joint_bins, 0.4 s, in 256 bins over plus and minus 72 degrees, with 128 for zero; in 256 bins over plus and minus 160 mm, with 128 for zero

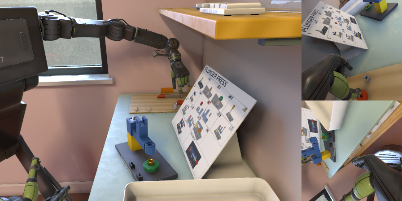R joints 16 32 -10 76 -80 93 -121, 402 -176 102, -37 91 17, 34 30 -89, 96, tips 15 -12 123, 21 106 124, 4 106 125, -13 107 122, -28 104 102. L joints 76 67 -99 43 139 -63 -87, 483 565 112, -1 4 -100, -69 72 4, 35, tips 15 -12 125, 15 -82 126, 6 -43 74, -10 -40 66, -22 -39 60. Torso joints 460. Base. Camera 859 -511 504, -41 83 -37, 90 43 -3

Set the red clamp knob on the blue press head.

128 128 128 128 128 128 128 255 128 128 128 128 128 128 128 128 128 128 128 128 128 128 128 124 128 129 124 132 134 133 94 128 128 128 128 128 128 128 128 128 128 128 128 128 128 128 128 128 128 128
